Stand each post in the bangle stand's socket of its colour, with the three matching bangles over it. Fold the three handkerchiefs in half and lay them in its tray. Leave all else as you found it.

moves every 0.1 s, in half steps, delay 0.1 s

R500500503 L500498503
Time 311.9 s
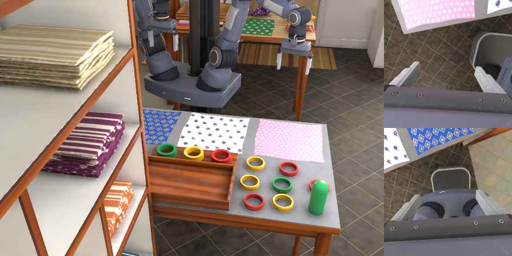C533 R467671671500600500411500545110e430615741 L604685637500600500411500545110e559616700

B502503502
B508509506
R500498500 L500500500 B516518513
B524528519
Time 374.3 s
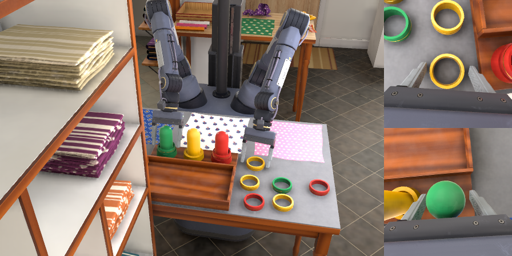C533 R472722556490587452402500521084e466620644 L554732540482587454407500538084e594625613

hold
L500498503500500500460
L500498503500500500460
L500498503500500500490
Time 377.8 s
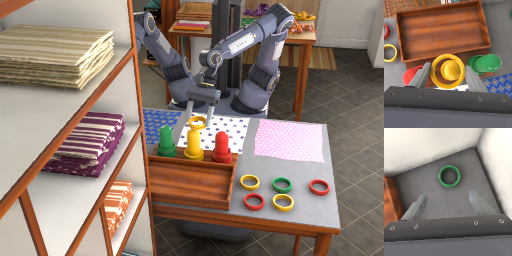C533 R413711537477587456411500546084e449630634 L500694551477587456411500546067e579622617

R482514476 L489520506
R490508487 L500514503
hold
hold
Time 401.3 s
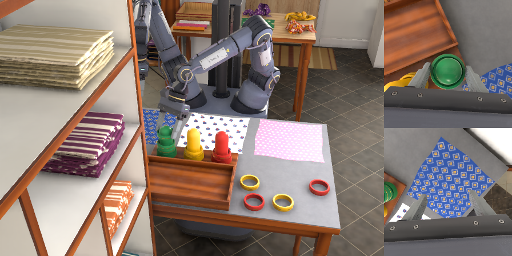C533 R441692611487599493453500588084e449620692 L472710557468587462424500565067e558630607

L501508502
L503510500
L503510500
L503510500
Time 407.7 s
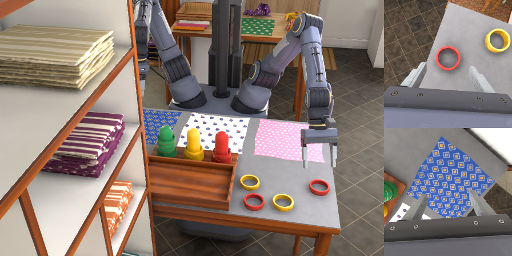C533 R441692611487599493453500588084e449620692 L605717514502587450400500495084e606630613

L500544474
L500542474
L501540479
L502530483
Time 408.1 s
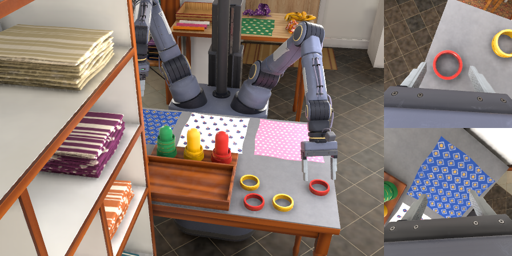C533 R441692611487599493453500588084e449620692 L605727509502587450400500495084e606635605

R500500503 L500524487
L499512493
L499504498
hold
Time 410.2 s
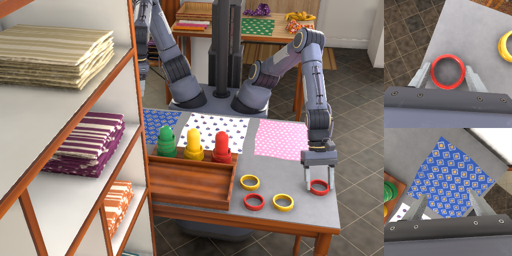C533 R441692611487599493453500588084e449620692 L604732506502587450400500495067e605639600

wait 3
L501480502
L500458503
L497438502
L492430506
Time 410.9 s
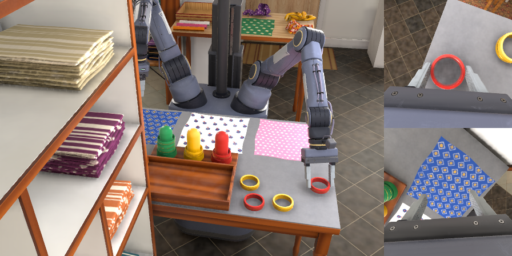C533 R441692611487599493453500588084e449620692 L605729506502587450400500495067e605637602

L477428516500506500500
L455434527500510500500
L437448539500514500500
L427458546500516500500
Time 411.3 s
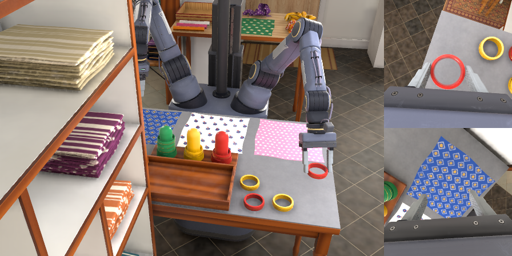C533 R441692611487599493453500588084e449620692 L599714509501587450400500499067e604631609

L424466549500516500500
L423468547500516500500
L423470547500518500500
L423470547501518502500
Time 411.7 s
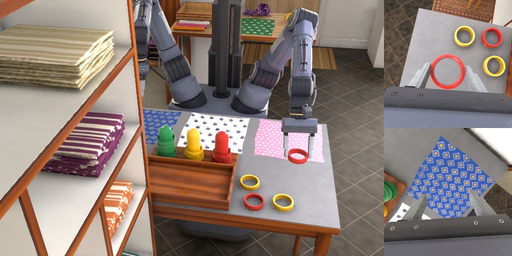C533 R441692611487599493453500588084e449620692 L583707518495586450401500510067e602625618

L423468547503516500500
L421466549502518499500
L424468549500518500500
L424470549498516501500
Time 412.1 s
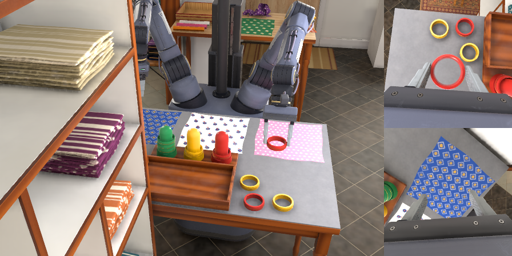C533 R441692611487599493453500588084e449620692 L567700528489587452403500523067e600621625

L420472547500516500500
L418476544500514500500
L415480538501510502500
L415486534501508502500
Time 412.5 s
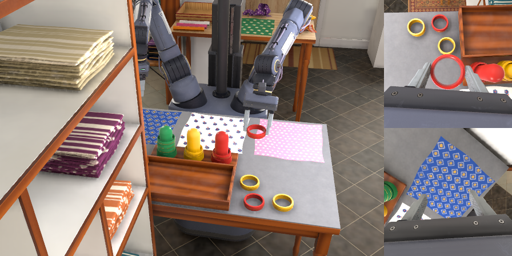C533 R441692611487599493453500588084e449620692 L550694538483587453406500534067e599619629

L414494526
L416500522
L428504518
L440506514
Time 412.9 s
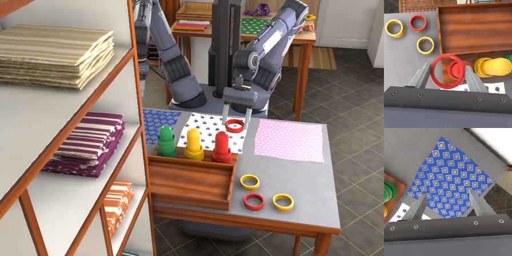C533 R441692611487599493453500588084e449620691 L532693544481587454407500537067e593619626

L463514508
L484520505
L497516502
hold
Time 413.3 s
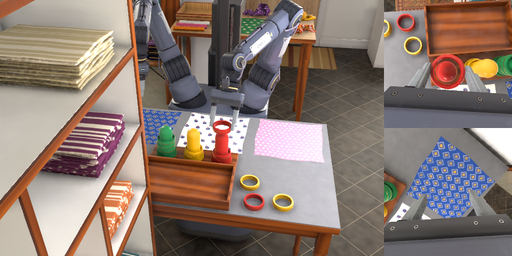C533 R441692611487599493453500588084e449620692 L523697545481587454407500537067e588620622

hold
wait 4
L502498503
hold
hold
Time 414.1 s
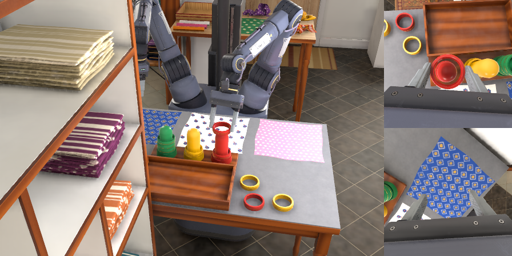C533 R441692611487599493453500588084e449620692 L523697546481587454407500537067e588620623

hold
L501502502
L501506502
L501510502
L501510502
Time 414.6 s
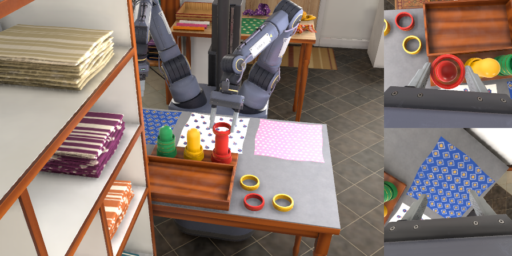C533 R441692611487599493453500588084e449620692 L523698546481587454407500537067e588620622

L501512502
L501510502
L501510502
L501510502
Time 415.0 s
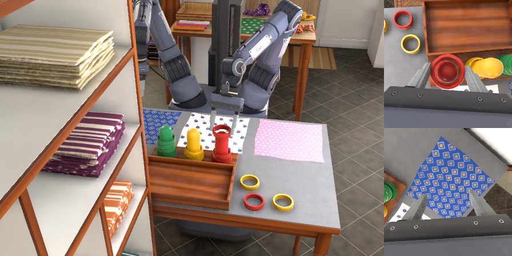C533 R441692611487599493453500588084e449620692 L523700546481587454407500537067e588620622

L501510502
L501510502
L501510502
L501510502
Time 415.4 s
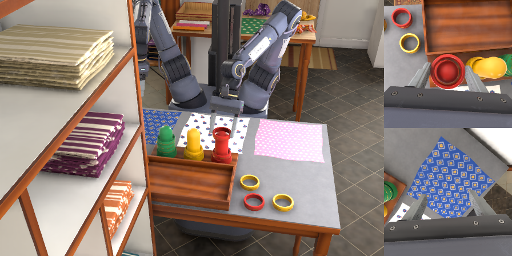C533 R441692611487599493453500588084e449620692 L523703546481587454407500537067e587620621

L501510502
L501510502
L501510502
L501510502
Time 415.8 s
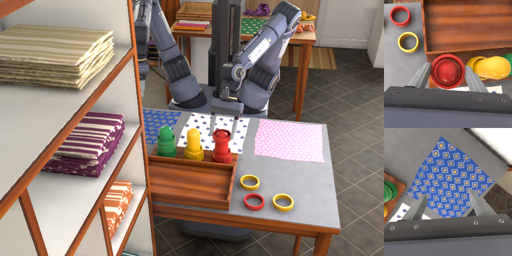C533 R441692611487599493453500588084e449620692 L523705545481587454407500537067e587620620

L501510502
L501510502
L501510502e501504492
L501510502e501504492
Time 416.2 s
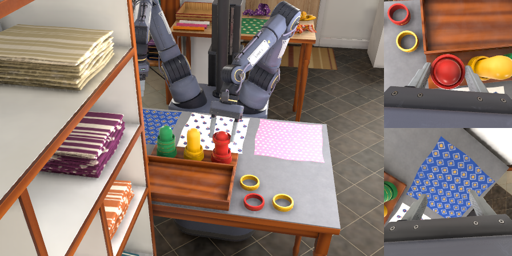C533 R441692611487599493453500588084e449620692 L523708545481587454407500537067e586621619

L501510502e498504494
L501510502e496502495
L501510502
L501510502
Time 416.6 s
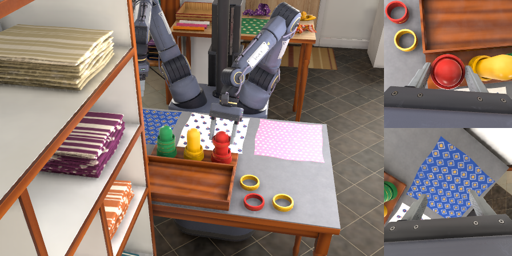C533 R441692611487599493453500588084e449620692 L523711545481587454407499537067e585621618

L501510502
L501510502
L501510502
L501510502
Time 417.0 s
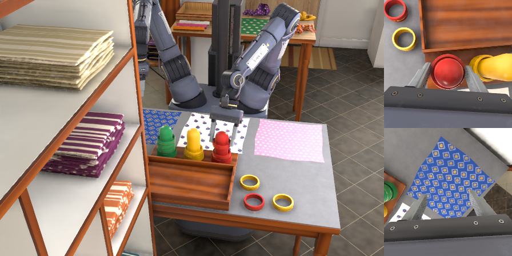C533 R441692611487599493453500588084e449620692 L523713545481587454407500537067e585622617

L501510502
L501510502
L501510502
L501510502
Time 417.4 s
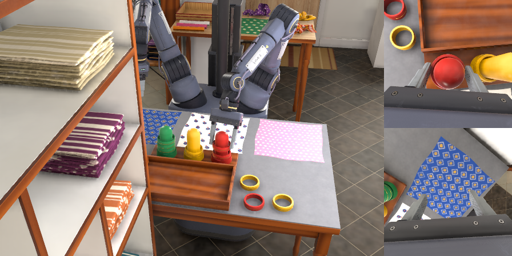C533 R441692611487599493453500588084e449620692 L523715545481587454407500537067e584622616

L501510502
L500510503
L500510503
L501510502
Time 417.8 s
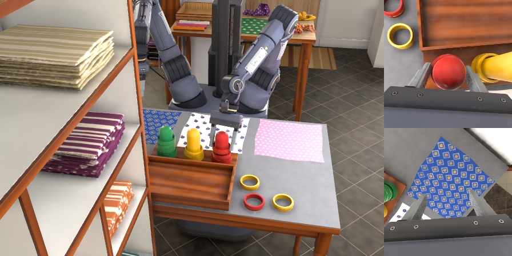C533 R441692611487599493453500588084e449620692 L523718546481587454407500537067e583623615

L503508500
hold
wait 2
L500498503500500500517
hold
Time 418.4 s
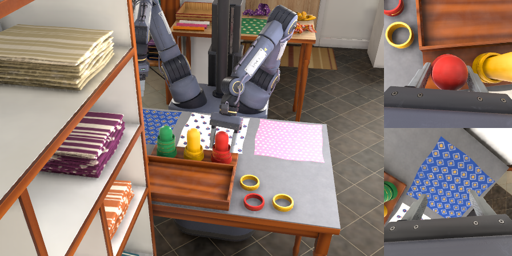C533 R441692611487599493453500588084e449620692 L523719545481587454407500537067e582623615

hold
hold
hold
hold
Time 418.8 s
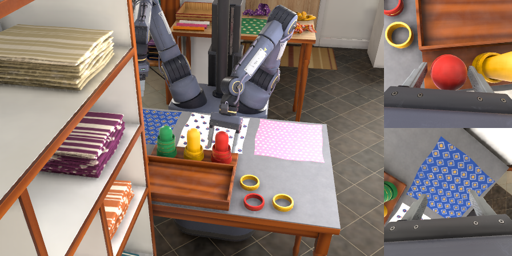C533 R441692611487599493453500588084e449620692 L523719545481587454407500537084e582623615

hold
hold
L503482508
L507462515
L510444523
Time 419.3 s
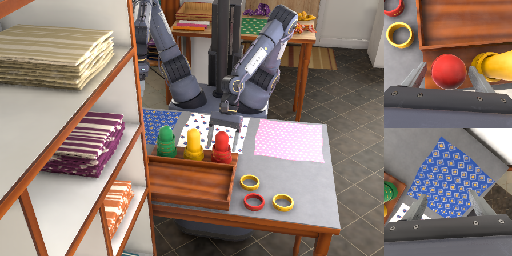C533 R441692611487599493453500588084e449620692 L523717546481587454407500537084e583622615

L511436524
L514426527
L520422525
L536434505499502498500
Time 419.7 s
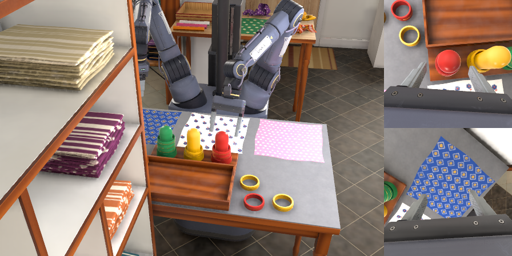C533 R441692611487599493453500588084e449620692 L526703551481587454407500537084e589619624

L554456478500504500500
L568478457500506500500
L573492448500506500500
L571498445500506500500
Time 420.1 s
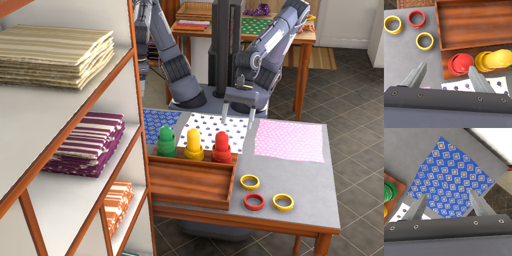C533 R441692611487599493453500588084e449620691 L538695546480587455409500540084e597618630

L570498443500506500500
L570502440
L566508441497504500500
L561514438497504500500
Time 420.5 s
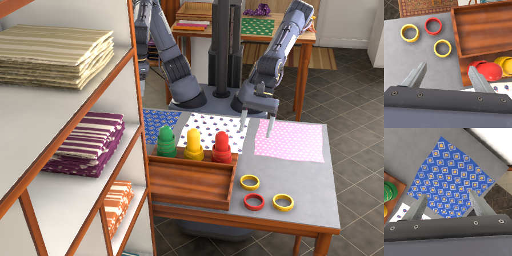C533 R441692611487599493453500588084e449620692 L554696531478587455410500544084e600621625

L555522434
L548530432500502500500
L546536432
L540540431
